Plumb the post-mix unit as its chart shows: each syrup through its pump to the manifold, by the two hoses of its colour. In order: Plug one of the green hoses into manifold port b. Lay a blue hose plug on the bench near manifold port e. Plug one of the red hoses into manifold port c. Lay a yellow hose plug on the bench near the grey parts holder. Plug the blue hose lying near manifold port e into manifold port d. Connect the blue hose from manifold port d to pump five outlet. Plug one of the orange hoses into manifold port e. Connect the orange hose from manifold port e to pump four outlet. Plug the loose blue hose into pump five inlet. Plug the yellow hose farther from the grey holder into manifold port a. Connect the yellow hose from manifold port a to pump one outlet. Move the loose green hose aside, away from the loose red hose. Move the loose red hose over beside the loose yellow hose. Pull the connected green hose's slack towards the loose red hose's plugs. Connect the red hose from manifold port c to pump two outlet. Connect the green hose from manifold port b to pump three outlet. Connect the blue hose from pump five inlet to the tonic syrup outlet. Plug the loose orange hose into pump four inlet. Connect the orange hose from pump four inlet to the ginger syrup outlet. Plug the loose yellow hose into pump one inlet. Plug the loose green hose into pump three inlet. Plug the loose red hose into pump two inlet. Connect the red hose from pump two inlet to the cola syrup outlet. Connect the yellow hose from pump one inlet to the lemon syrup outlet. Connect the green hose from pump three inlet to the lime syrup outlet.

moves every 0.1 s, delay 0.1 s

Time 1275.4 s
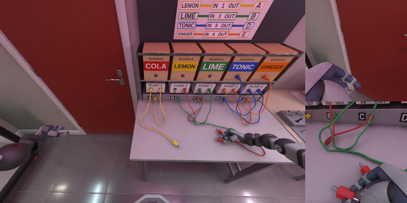C544 R603658329426566488505524597006t513526604i513552605m506536561r492534555e622577256 L396614320537577552581500442016t513481604i513440605m506464563r492466555e373590222 E500545

Rm500500497
R500496498m500500497r500500498
R500489498500500500500r500500498
R499482499t503529486i506473486m500500497r500500498
R498480499t502522492i504480492r500500498
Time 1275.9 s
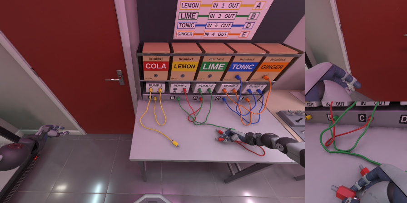C544 R602655328426566487505524597004t513528604i513552605m506537557r492534551e622576254 L396614320537577552581500442016t513481604i513440605m506464563r492466555e373590222 E500545

R498482499501499500500t501515495i503486495m500500497r500500498
R498487499r500501498
Rt503515495m500501498r500501498
Rt504516495i500485495r500501498
R500499499
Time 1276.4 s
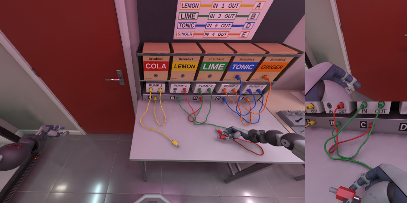C544 R602648329426566488505523597005t511527604i515552605m506537553r492535548e623574250 L396614320537577552581500442016t513481604i513440605m506464563r492466555e373590222 E500545

hold
hold
Rt504515495i502486495r500501499
hold
hold
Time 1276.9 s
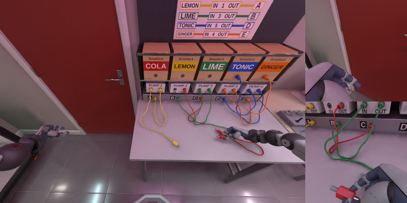C544 R602648329426566487504523597006t513527605i514553605m506538553r492536547e623574250 L396614320537577552581500442016t513481604i513440605m506464563r492466555e373590222 E500545

hold
hold
hold
R501486497498504502500
R503472495496509504500
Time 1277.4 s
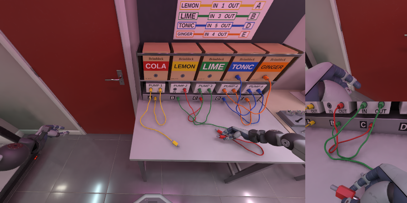C544 R602648328426566487505524597006t514527605i514553605m506538553r492536547e623574250 L396614320537577552581500442016t513481604i513440605m506464563r492466555e373590222 E500545

R504460493496513505500
R505455490495514506500
R505452490496514508500t502517494i502484494
R505452492497513508500t502520492i502481492
R504452493498512509500t503524490i503478490
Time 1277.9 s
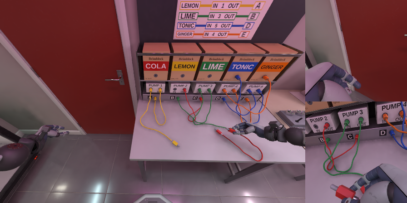C544 R604625326417556503525533591006t514527605i513552605m506538553r492536546e625582236 L396614320537577552581500442016t513481604i513440605m506464563r492466555e373590222 E500545

R503451494500511510500t503527488i505475488
R502451495502509510500t503525489i504477489
R502452496504507510500t503522491i503479491
R502451497505507511500t502515495i501485495
R501452498506507511500
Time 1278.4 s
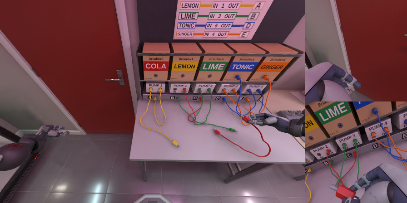C544 R606599324410539520535536587005t514527604i513552605m506538553r492536546e624587231 L396614320537577552581500442016t513481604i513440605m506464563r492466555e373590222 E500545

R501452498506506511500i502486495e499499496
R500452497506506511500t502514495e500498497
R498452498506506511500i502486495e500498498
R496452499506505511500
R490454500505504510500t502515495i502485495
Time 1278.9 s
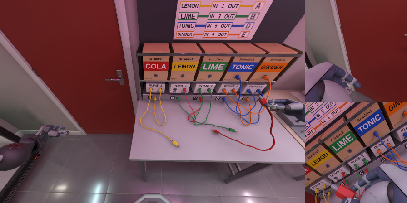C544 R606575324408519533538533586006t514527604i513553605m506538553r492536546e624587229 L396615320537577552581500442016t513481604i513440605m506464563r492466555e373590222 E500545

R484455502504503510500
R477458504502502509500
R473460505502501508500
R470461506501501507500
R468463506501501507500
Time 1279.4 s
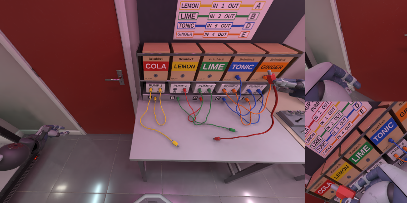C544 R596551326408501538536535587006t514527604i513553605m506538553r492536546e624583233 L396614320537577552581500442016t513481604i513440605m506464563r492466555e373590222 E500545

R468463506501500507500
R469463506500500507500t502517494i503483494
R469463506500500507500t502515495i503485495
R469465505500500507500
R476472504500501506500
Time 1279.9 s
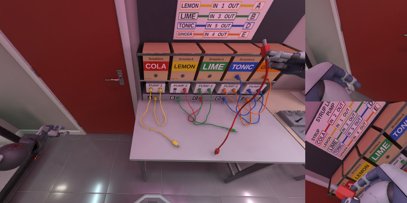C544 R578528330409488538531539587006t514527604i513553605m506538553r492536546e625571239 L396614320537577552581500442016t513481604i513440605m506464563r492466555e373590222 E500545

R483480502500501504500
R492489500
R498496499501500501500
hold
hold
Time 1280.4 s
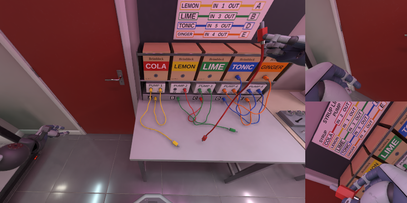C544 R572521332410483539530541587006t513527604i514553606m506538553r492536546e624564242 L396614320537577552581500442016t513481604i513440605m506464563r492466555e373590222 E500545

hold
hold
hold
hold
hold
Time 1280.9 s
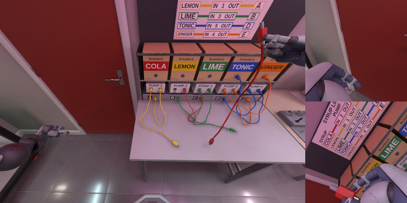C544 R572521332410483539530540587006t513527604i514553606m506538553r492536546e624564242 L396614320537577552581500442016t513481604i513440605m506464563r492466555e373590222 E500545

hold
hold
R487499501500502499500
R472498504499504498500
R460498507499506498500
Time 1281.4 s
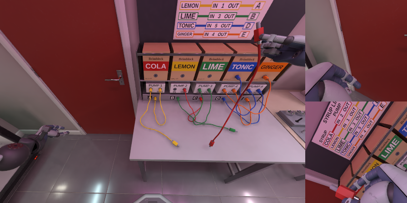C544 R568521333410483541532540586006t513527604i514553606m506538553r492536546e623563242 L396614320537577552581500442016t513481604i513440605m506464563r492466555e373590222 E500545

R453498509499508498500e491473518
R450498509500508498500
R450498509499508497500
R452497508499508497500
R452497508499508498500
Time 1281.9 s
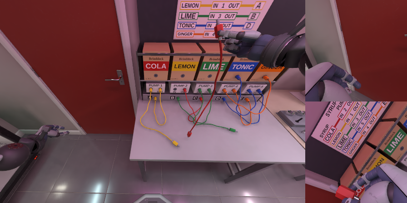C544 R543520339416488553545540580006t513527604i514553606m506538553r492536546e617547251 L396614320537577552581500442016t513481604i513440605m506464563r492466555e373590222 E500545

R451498508499508498500
R451498508499508498500t504515495i501484494
R451497509499508498500
R452497509499508498500e445465520
R452497509499508498500
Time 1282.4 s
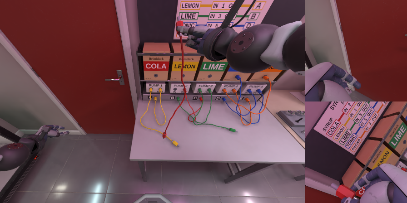C544 R516519345424493565557540571006t515527604i513552605m506538553r492536546e596523263 L396614320537577552581500442016t513481604i513440605m506464563r492466555e374590222 E500545

R452499509499508498500
R454504509498509498500
R460513508497509498500t501515495i503485495
R482527506496508497500
R505538504495507497500
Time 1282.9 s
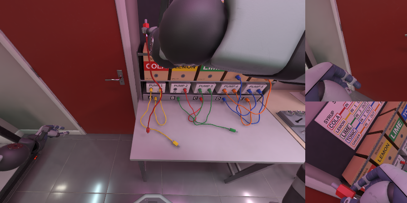C544 R493524351435499576569540560006t515527604i513552605m506538553r492536546e563511270 L397615320537577552581500442016t513481604i513440605m506464563r492466555e374590222 E500545

R521542502494506499500e498502503
R527543500494504499500e506502503
R527541499495503499500t501517494i502483493e509504506
R526542499495503499500t500515495i501485494e506503503
R525542499494504498500t501515495e505503503
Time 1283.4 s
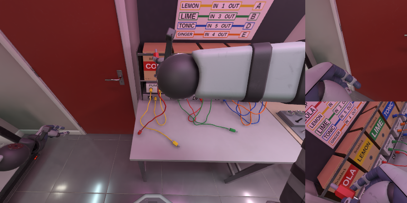C544 R503547352442508581575544549006t514527604i514552605m506538553r492536546e561512273 L397614320537577552581500442016t513481604i513440605m506464563r492466555e373590222 E500545

R526541500494504499500
R527542501494504499500
R527542501494504499500
R526541504494505498500
R525541508494505497500
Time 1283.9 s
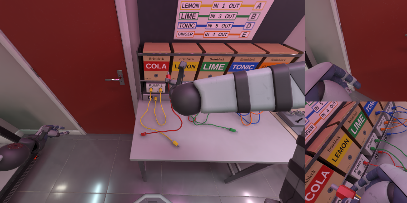C544 R518571353449519584580547538006t514527604i513552605m506538553r492536546e565516278 L397614320537577552581500442016t513481604i513440605m506464563r492466555e374590222 E500545

R522540513493507496500e491511516
R521538517492508496500e486511516
R520537521491509495500t502517494i503483494
R521536523491509495500t502520492i504480492
R521536524491509495500t502515495i503485495
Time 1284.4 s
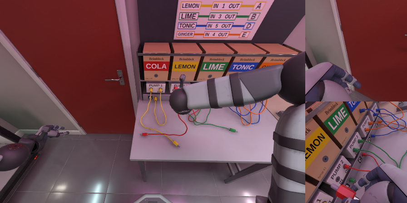C544 R528590362461533586587545522006t514527604i513552605m506538553r492536546e562523287 L397615320537577552581500442016t513481604i513440605m506464563r492466555e374590222 E500545

R520536525490509496500t502517494i501483493
R517535527489508499500t504515495i498484494
R515535529488505502500t504516494i500483493
R512534531487501506500
R510533533487498509500t504520493i502480492
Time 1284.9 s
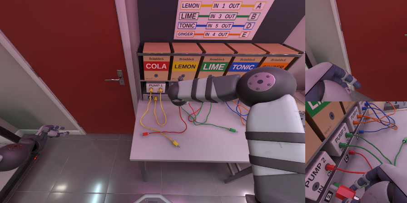C544 R539613378474553581590544499006t513527604i514552605m506538553r492536546e558537298 L397615320537577552581500442016t513481604i513440605m506464563r492466555e374590221 E500545

R508530534488495511500t504524491i504478491
R506526534490494511500t504527488i505475488
R504519531494496507500t504529486i506472486
R502513526497498504500t504531484i507470483
R500508519
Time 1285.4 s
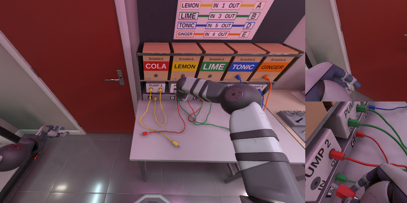C544 R541627396460561568582558497005t514528604i513552605m506538553r492536546e558553305 L396615319537577552581500442016t513481604i513440605m506464563r492466555e374590221 E500545

R501504512t503528487i506472486
R502501505t503525489i505475488
R502499501501500500500t501517493i503482493m500501499r500501500
Rt501513495i502486495
R501500498t501513496
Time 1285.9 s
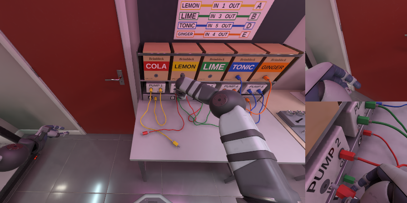C544 R541629401459560568581558497006t514527604i513552605m506538552r492536546e554560307 L397615319537577552581500442016t513481604i513440605m506464563r492466555e374590221 E500545

Rt501515495
hold
hold
hold
hold
R502499500499498500500
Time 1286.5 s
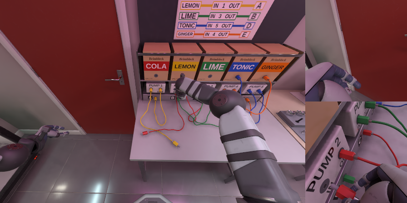C544 R541629401459560568581558497006t514527604i513552605m506539552r492537546e554560307 L397615319537577552581500442016t513481604i513440605m506464563r492466555e374590221 E500545

R502498502497495500500
R501498503496494501500
R501498504495493501500
R501498503496494500500
R501498502498496500500
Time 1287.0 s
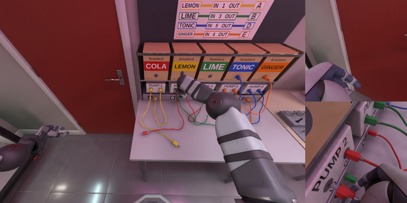C544 R541629403453564561581559501006t514527604i513552605m506539552r492537546e552562308 L397615319537577552581500442016t513481604i513440605m506464563r492466555e374590221 E500545

R501498502
R501499502
R501500502501501500500
R502500502503502500500
R502499501506504500500
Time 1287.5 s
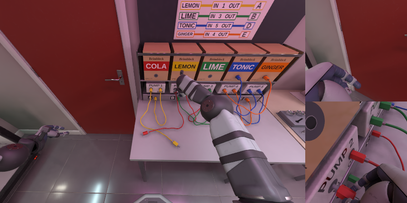C544 R541629405451565558581559502006t514527604i513552605m506539552r492537546e549566308 L397615319537577552581500442016t513481604i513440605m506464563r492466555e374590221 E500545

R501499500507505500500t502519493i503482493m500499501r500499500
Rt504522492i504479491
R501499500502501500500t504525490i504476489
Rt505527488i506473487
Rt505530486i506470485
